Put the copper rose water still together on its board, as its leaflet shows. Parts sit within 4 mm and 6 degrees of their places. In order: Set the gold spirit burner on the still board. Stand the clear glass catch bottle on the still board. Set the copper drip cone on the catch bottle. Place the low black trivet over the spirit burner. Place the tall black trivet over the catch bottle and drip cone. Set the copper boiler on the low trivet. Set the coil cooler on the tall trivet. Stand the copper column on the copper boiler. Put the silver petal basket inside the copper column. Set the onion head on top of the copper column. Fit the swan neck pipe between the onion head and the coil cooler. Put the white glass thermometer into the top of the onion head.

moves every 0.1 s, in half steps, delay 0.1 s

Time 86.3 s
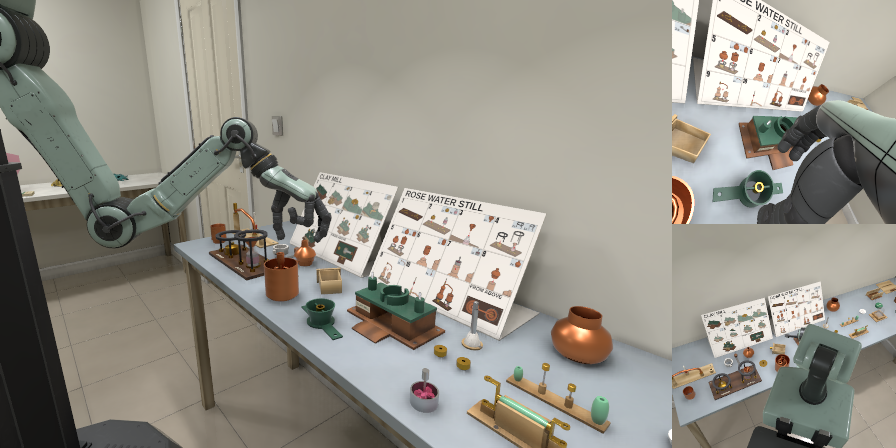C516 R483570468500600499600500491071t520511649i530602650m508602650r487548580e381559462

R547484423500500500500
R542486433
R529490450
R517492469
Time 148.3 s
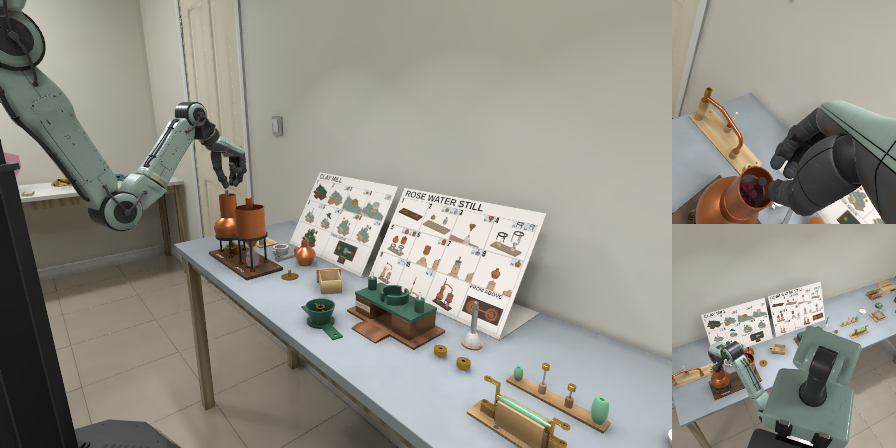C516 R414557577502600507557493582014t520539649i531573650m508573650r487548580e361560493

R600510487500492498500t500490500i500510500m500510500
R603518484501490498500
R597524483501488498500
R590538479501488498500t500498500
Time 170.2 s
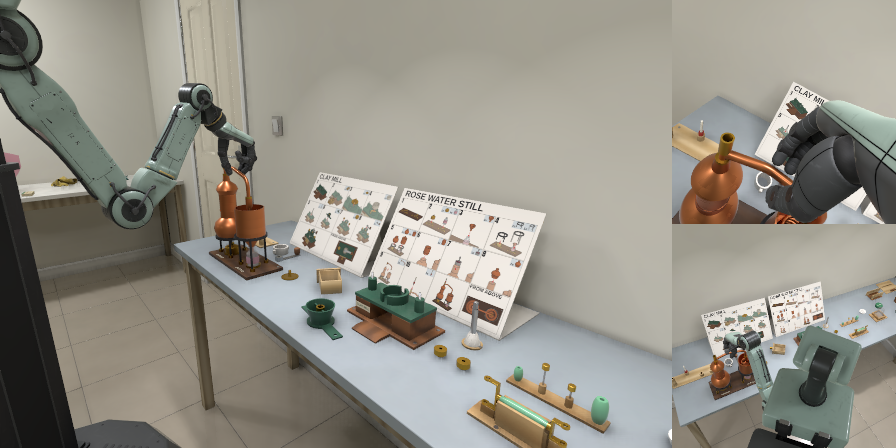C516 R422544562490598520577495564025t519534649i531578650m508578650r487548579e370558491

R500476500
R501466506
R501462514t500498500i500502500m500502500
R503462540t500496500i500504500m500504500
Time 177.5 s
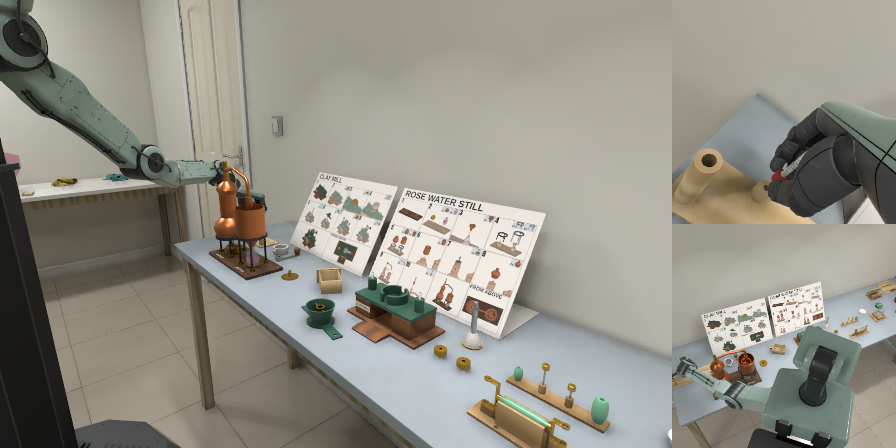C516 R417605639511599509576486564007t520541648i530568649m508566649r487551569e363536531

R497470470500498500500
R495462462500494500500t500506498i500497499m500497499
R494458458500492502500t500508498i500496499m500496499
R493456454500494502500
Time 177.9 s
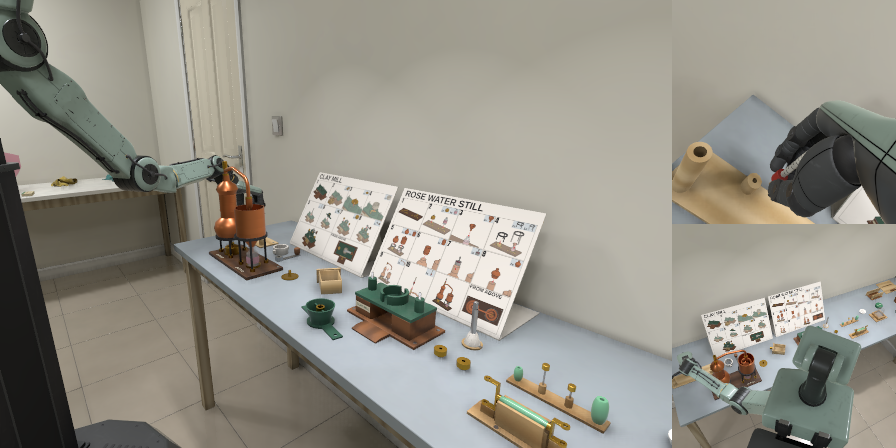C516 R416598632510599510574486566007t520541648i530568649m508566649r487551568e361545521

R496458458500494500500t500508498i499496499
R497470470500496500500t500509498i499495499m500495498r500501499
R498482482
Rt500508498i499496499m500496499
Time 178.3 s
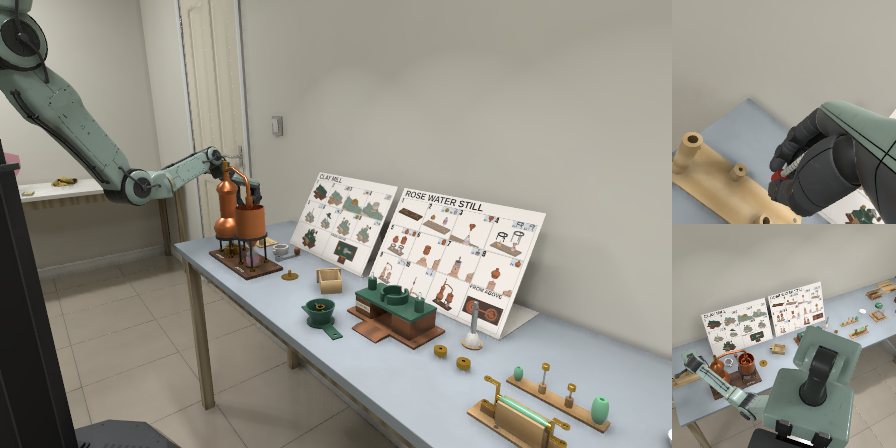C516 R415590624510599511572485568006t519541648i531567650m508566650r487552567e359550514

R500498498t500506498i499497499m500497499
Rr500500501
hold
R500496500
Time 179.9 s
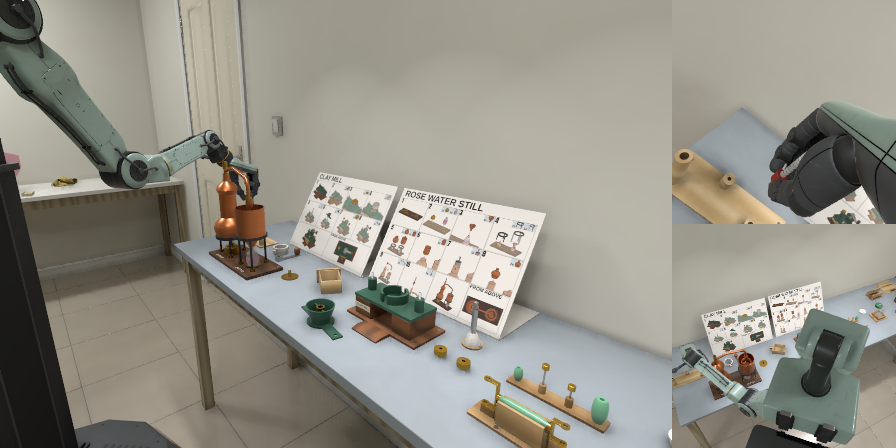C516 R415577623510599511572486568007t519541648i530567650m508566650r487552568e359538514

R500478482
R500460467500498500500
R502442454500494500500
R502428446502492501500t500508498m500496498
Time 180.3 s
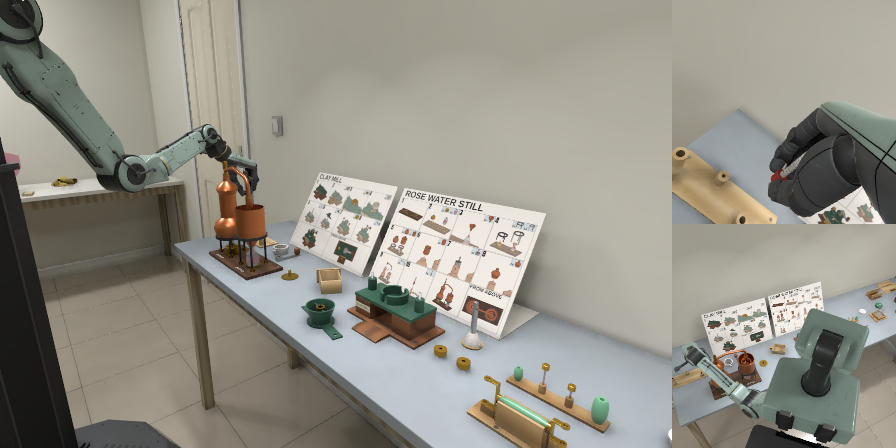C516 R415569617510599512570485569007t519541648i530567650m508565650r487552568e359541510

R500422440500490502500t500509498i499496499
R500418438500488502500t500510497
R500420438500488502500
R500420438500488502500r500500499
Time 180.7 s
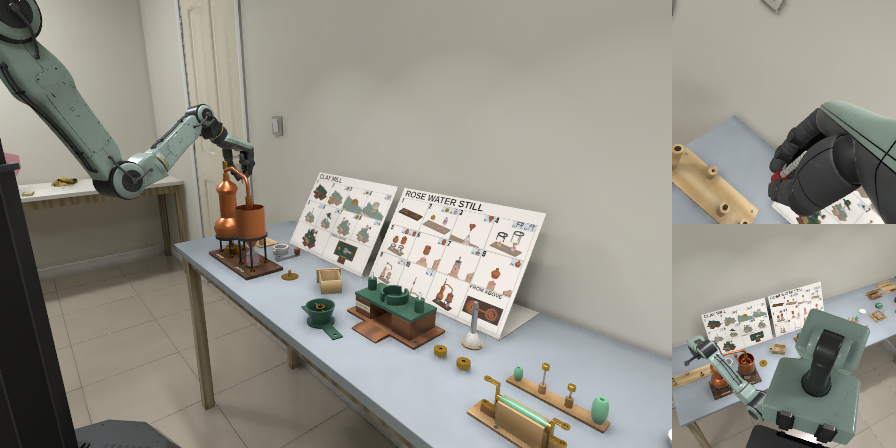C516 R415553605508599514565484574006t519541648i530567650m508565650r487552568e360543505

R500418438500488502500
R498418439500490502500
R496422441500490502500
R492436450499492502500
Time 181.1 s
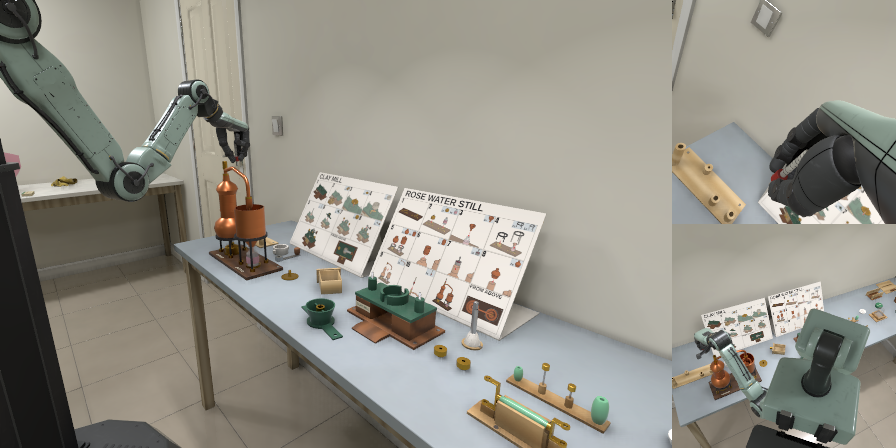C516 R414533590507598517558482579006t519541648i530567650m508566650r487552567e364543502

R489454455499496502500
R481478455
R477500454
R481510463
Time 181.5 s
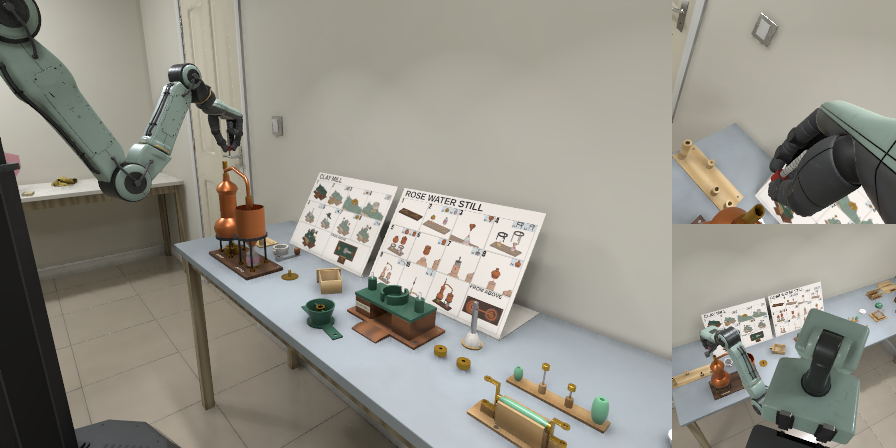C516 R411528580506598517557483580006t519541648i530567650m508566650r487552567e364544499

R486510477
R494508491t500507498i500496498
Rt499506499i500497499m499497499
R500500500498498500500r500500501
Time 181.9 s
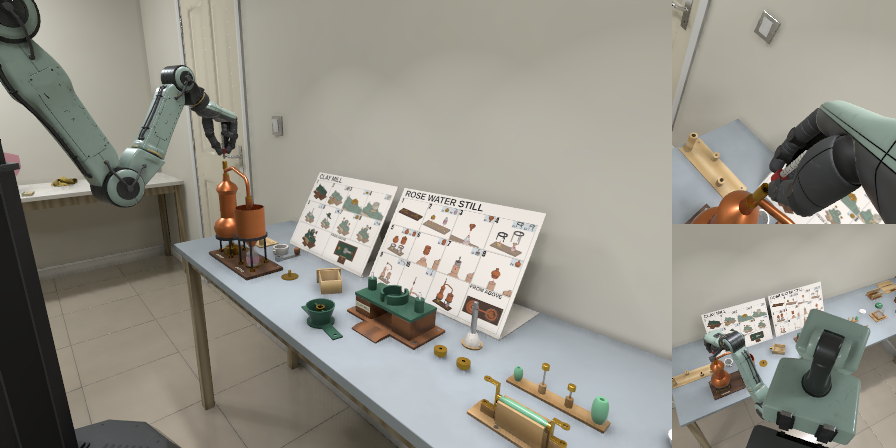C516 R409530577506598516557483580006t519541648i531567650m508566650r487552567e363546497

Rt500506498
hold
R500500500
R500504502496500501500
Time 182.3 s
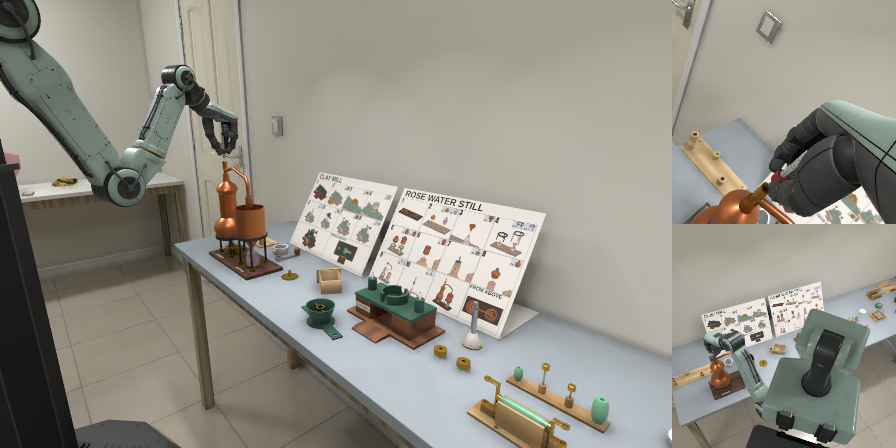C516 R409529577505599516556484581007t519541648i531567650m508566650r487552568e363546497

R501508504492500502500
R501508504492500502500
R500510500
R500510498500500500500
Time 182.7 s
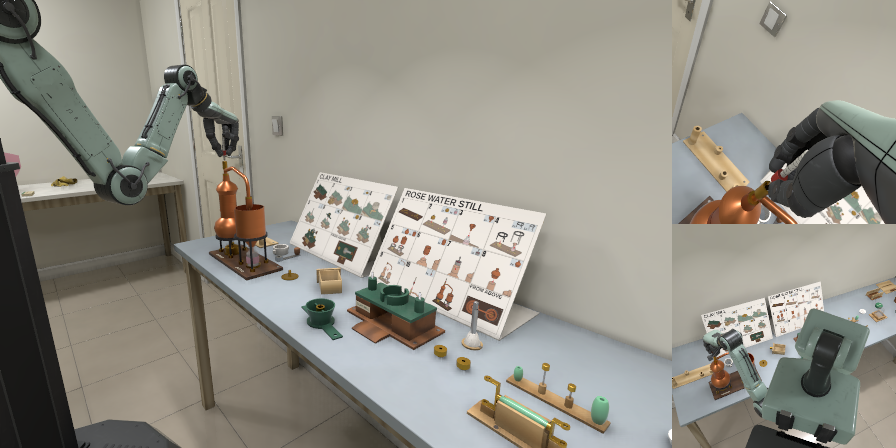C516 R409531578504599511557488582007t519541648i531567650m508566650r487552568e363545499

R500510498
R500508500
R500508500
R500510500
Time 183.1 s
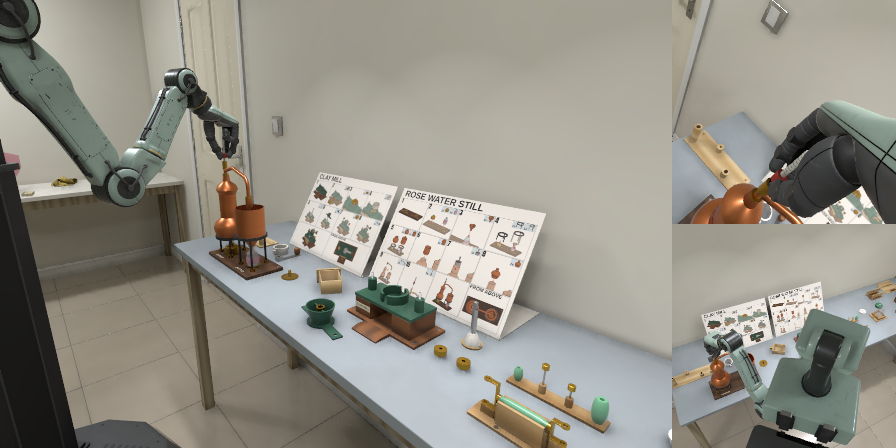C516 R409534577504599512557488582007t519541648i531567650m508566650r487552568e362546497

R500510500
R500508500
R500508500
hold
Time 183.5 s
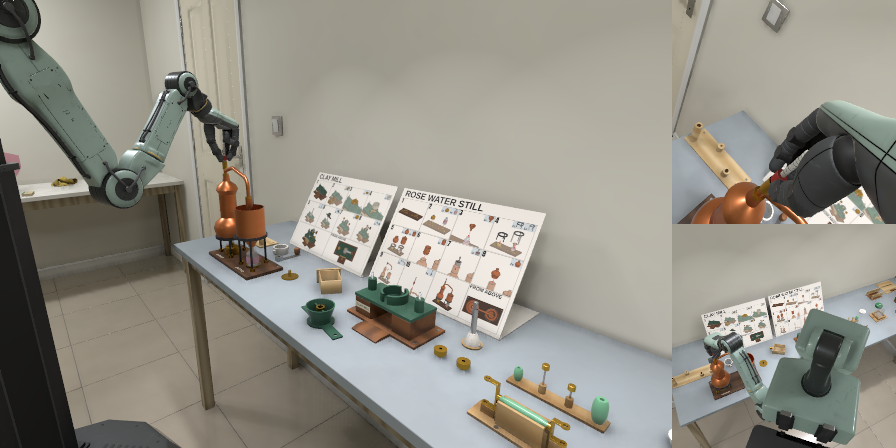C516 R409535577504599512557488582007t519541648i531567650m508566650r487552568e362546496

hold
hold
Rt500503499i500498499m500498499
Rt500501500i500499500m500499500
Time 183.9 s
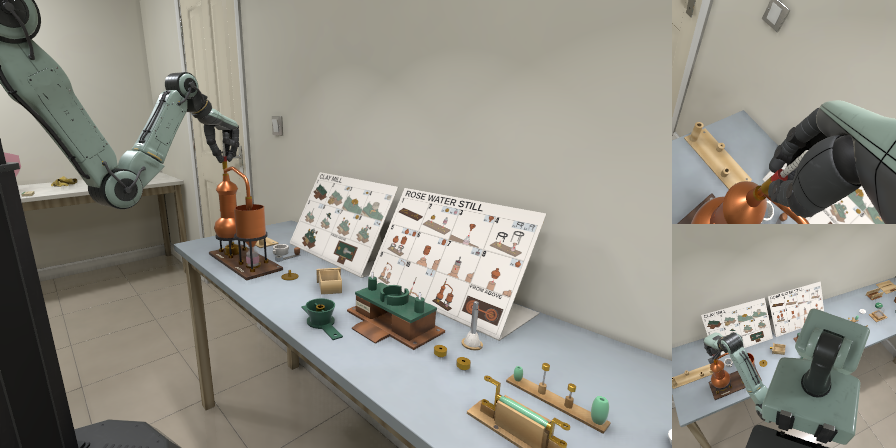C516 R409536578504599512557488582007t519540648i531567650m508566650r487552568e362547496

Rt500499500i500501500m500501500
hold
Rt500499500i500502500m500502500
Rt500499500i500502500m500502500
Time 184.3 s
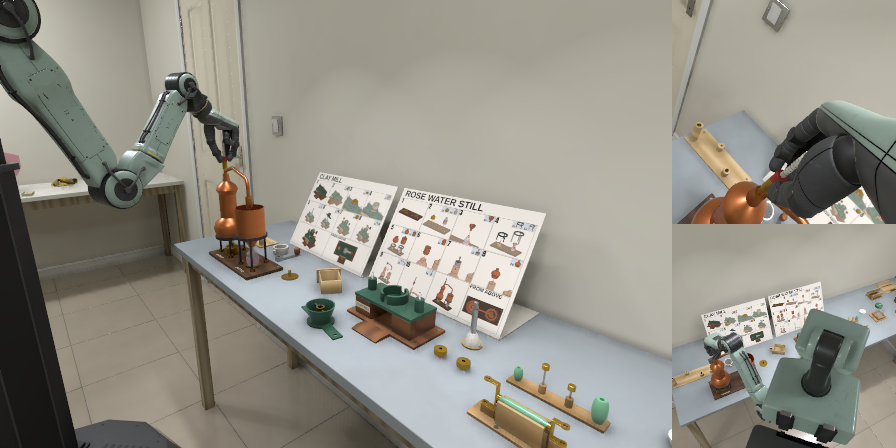C516 R409536578504599512557488582009t519539648i531568650m508567650r487552568e362547496

Rt500495500i500506500m500506500
Rt500492500i500510500m500512500r500498505
Ri500510500m500511500r500497508
Rt501496500r500497508
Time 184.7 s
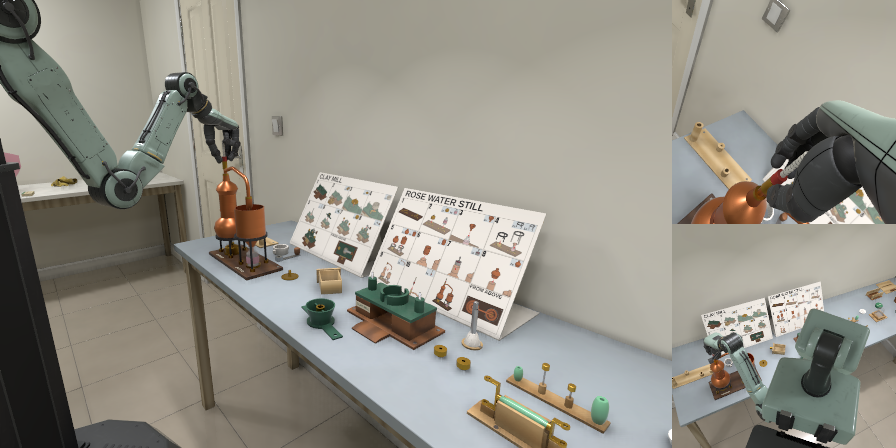C516 R409536578504599512557488582026t519532648i531577650m508577650r487550572e362547496

Rt501500500r500499506
Rr500499504
Rr500500503
hold
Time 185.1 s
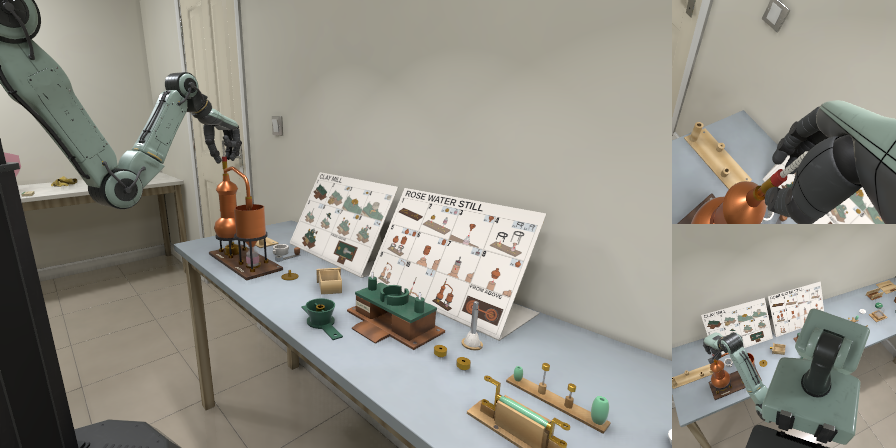C516 R409536578504599512557488582029t519532648i531580650m508580650r487548579e362547496

hold
R500488498
R500474498
R500452500502500500500
R500434500501500498500
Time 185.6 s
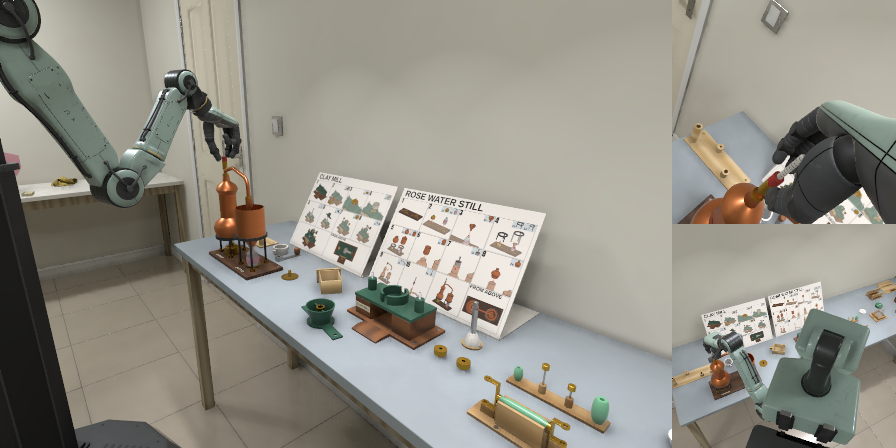C516 R409533577504599512557488582029t519532648i531580650m508580650r487549579e363546497

R500432498503500495500
R499440496505500495500t500498500i500502500m501502500
R505458486507500494500t500495500i500505500m501506500
R514472470507500494500t500491500i500509500m500509500
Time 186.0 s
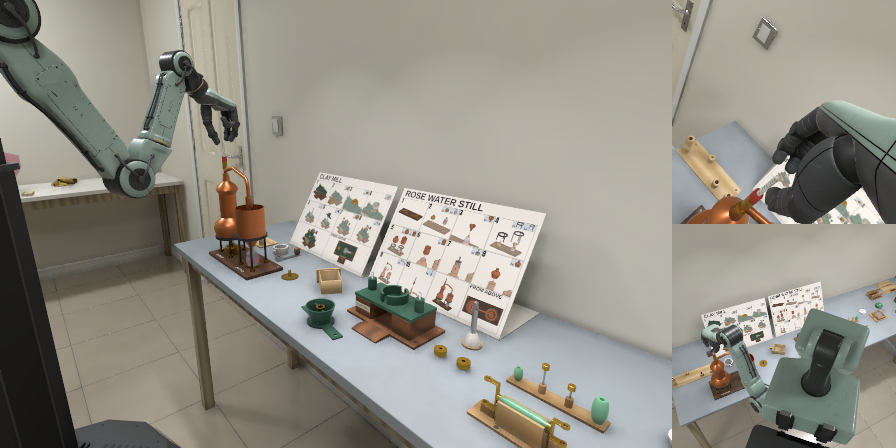C516 R409518577508598516556483581030t519531648i531581650m508581650r487549579e368541504

R526482447509500494500t500489500i500510500m500511500
R538490425510500491500t500489500i500511500m500511500
R542496416510500489500
R539498423508502492500
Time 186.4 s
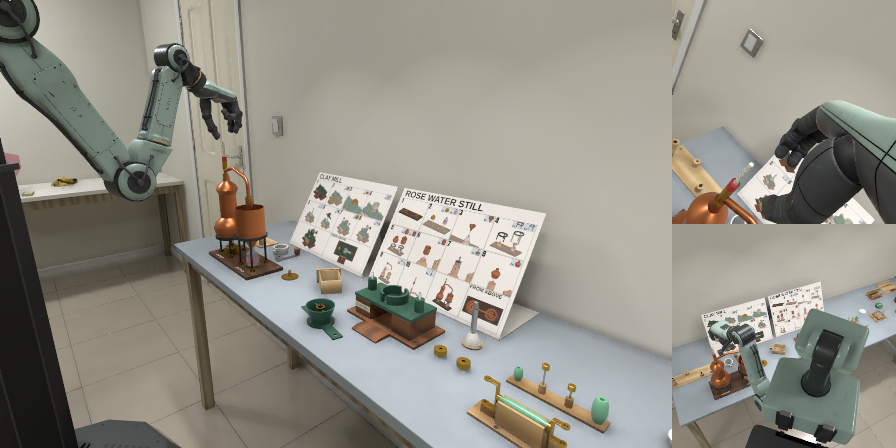C516 R416514564514596523555473579055t519519648i531593650m508594650r487549579e370545494

R530500444505502495500
R518500465
R508500484
hold
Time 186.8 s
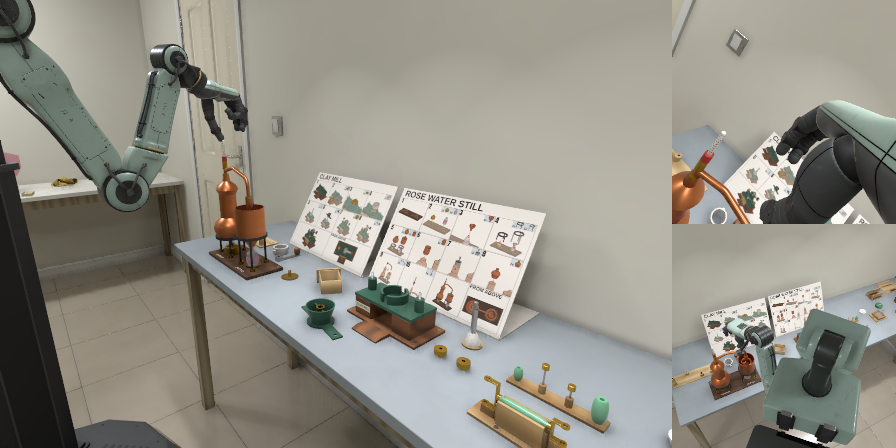C516 R422514553518595526554468578060t519517648i531596650m508596650r487549579e371546488

hold
hold
hold
hold
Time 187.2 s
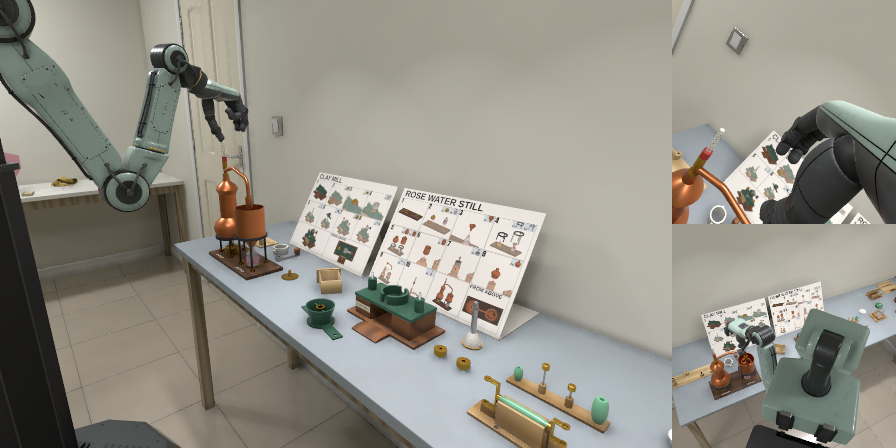C516 R422514553518595526554469578060t519517648i531596650m508596650r487549579e371546488

hold
hold
hold
hold
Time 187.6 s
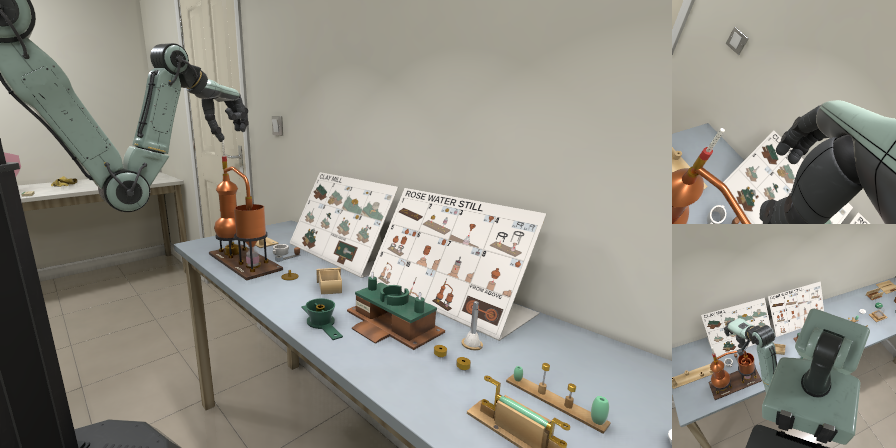C516 R422514553518595526554469578060t519517648i531596650m508596650r487549579e371546488

done
